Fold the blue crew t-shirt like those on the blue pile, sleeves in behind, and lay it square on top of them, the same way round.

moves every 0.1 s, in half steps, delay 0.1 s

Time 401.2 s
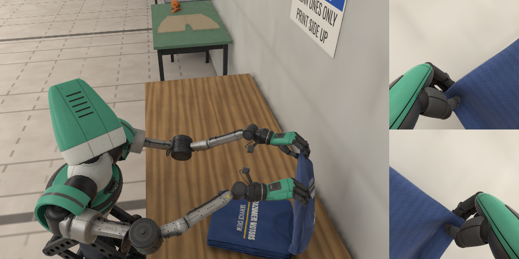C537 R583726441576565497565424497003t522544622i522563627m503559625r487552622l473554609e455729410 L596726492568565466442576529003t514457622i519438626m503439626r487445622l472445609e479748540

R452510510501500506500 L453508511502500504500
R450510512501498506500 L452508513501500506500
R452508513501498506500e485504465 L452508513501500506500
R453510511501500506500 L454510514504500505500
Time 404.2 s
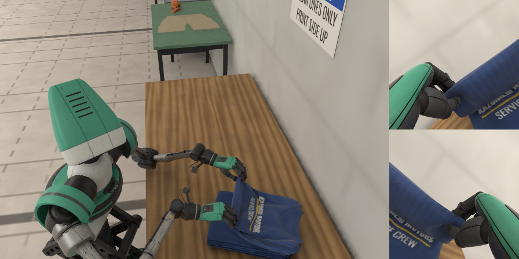C537 R527770455565576497576435497003t522544622i522563627m503559625r487552622l473554609e434756384 L541770506557577471431564534003t514457622i519438626m503439626r487445622l472445609e433788569

R479526502e492506494 L481528504
R473532503 L475534505501500498500
R472532505 L472534505
R472536505 L472534505
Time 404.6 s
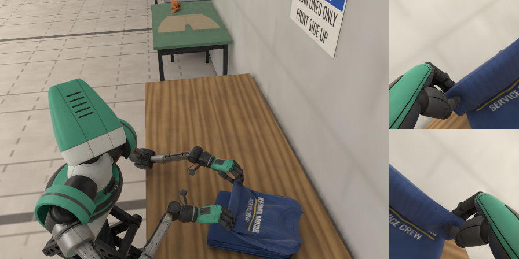C537 R524775456565576497576435496003t522543622i522563627m503559625r487552622l473554609e432757383 L537775507558577471432564534003t514457622i519438626m503439626r487445622l472445609e428790570

R473534503 L475534505
R476532503 L478532504
R479530502 L479530502
R481526504 L481526504
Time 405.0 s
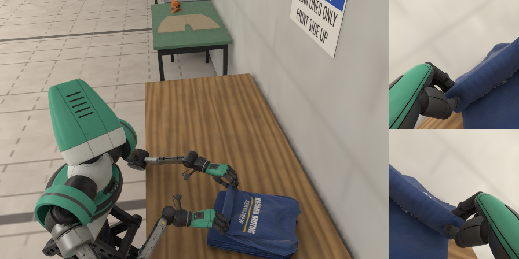C537 R518782457564576497576435497003t522543622i522563627m503559625r487552622l473554609e429761382 L532783508558576471432565534003t514457622i519438626m503439626r487445622l472445609e420791571

R483522503 L483522503
R486518503 L488518504
R489514502501500503500e498500499 L491514503
R494508501 L494508501
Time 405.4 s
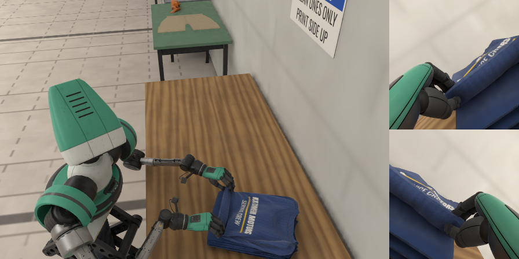C537 R515787457565576497576435497003t522543622i522563627m503559625r487552622l473554609e427764382 L528788509558576471432565534003t514457622i519438626m503439626r487445622l472445609e414791572

Rm501489495
hold
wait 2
R493500503499500497500 L495498504
R488500506499500494500 L491498506498500499500
